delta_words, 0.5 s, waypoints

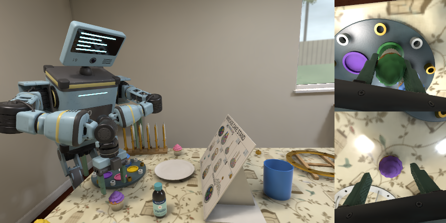R -223 378 594, 0 100 1, 66 0 75, 74. L -330 410 869, 1 100 0, 45 -1 89, 45. Base. Camera 470, -1 19 98, 100 6 0

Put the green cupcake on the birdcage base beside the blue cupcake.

R right 0 L down 14 away 1 close 1 B500500500
